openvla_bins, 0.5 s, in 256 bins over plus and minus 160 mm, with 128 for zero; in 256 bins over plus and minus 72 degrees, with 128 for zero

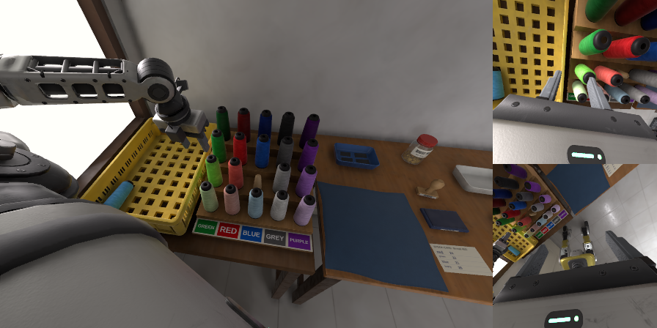R 260 -121 128, 0 67 74, 83 42 -37, 110. L -140 -52 533, 12 48 87, 96 17 -22, 50. Base. Head 34 48. Camera 585, 0 -67 -74

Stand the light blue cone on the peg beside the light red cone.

128 128 128 128 128 128 255 20 149 149 99 112 133 114 128 128 128 128 128
